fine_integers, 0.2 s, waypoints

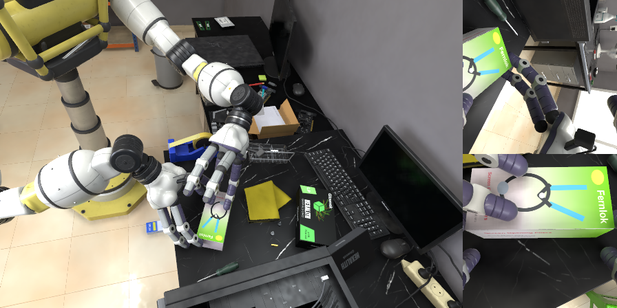R 893 -274 43, 59 19 -79, 30 -95 0, 188, tips 29 -107 234, 29 106 234, -29 105 235, -29 -105 235. L 935 -274 185, 11 -87 -48, -5 -49 87, 202, tips 29 117 235, 29 -117 235, -29 -115 235, -29 117 235. Camera 1154 -692 944, -25 61 -76, 88 46 8
89298,-27392,4302,-28467,-4379,-9769,18772,2947,-10704,23438,2948,10629,23446,-2948,10509,23487,-2948,-10509,23487,93494,-27374,18494,20793,132,1521,20170,2948,11682,23454,2948,-11685,23450,-2948,-11518,23513,-2948,11683,23451

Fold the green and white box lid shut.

89296,-27389,4334,-28461,-4384,-9778,18491,2948,-10564,23490,2948,10533,23446,-2948,10435,23469,-2948,-10435,23469,93492,-27370,18216,20784,131,1540,20170,2948,11686,23452,2948,-11692,23447,-2948,-11941,23397,-2948,11688,23448
